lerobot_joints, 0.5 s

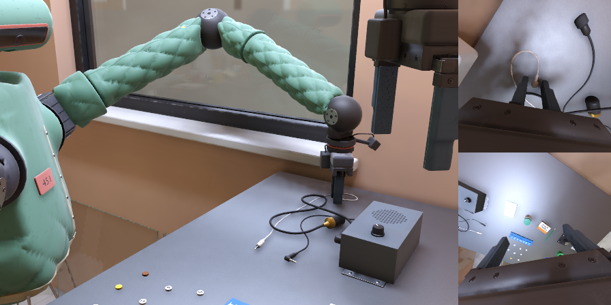R joints -14 127 25 91 125 -95 16, 683 -565 1239, 0 0 -100, 0 -100 0, 110. L joints 119 21 -126 92 118 -67 48, 825 36 916, 0 0 -100, -15 -99 0, 27. Torso joints 523. Camera 471 -983 1361, 8 95 -30, 100 -8 0
{"right_j1.pos": -14.3, "right_j2.pos": 126.6, "right_j3.pos": 25.0, "right_j4.pos": 91.5, "right_j5.pos": 125.4, "right_j6.pos": -94.8, "right_j7.pos": 15.9, "right_grip.pos": 100, "left_j1.pos": 119.4, "left_j2.pos": 21.3, "left_j3.pos": -125.9, "left_j4.pos": 92.4, "left_j5.pos": 118.1, "left_j6.pos": -67.0, "left_j7.pos": 47.8, "left_grip.pos": 24, "t1.pos": 523.0}

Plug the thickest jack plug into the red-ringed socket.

{"right_j1.pos": -14.4, "right_j2.pos": 126.6, "right_j3.pos": 25.0, "right_j4.pos": 91.5, "right_j5.pos": 125.4, "right_j6.pos": -94.7, "right_j7.pos": 15.9, "right_grip.pos": 100, "left_j1.pos": 119.3, "left_j2.pos": 21.4, "left_j3.pos": -125.9, "left_j4.pos": 92.5, "left_j5.pos": 118.0, "left_j6.pos": -67.0, "left_j7.pos": 47.9, "left_grip.pos": 9, "t1.pos": 523.0}
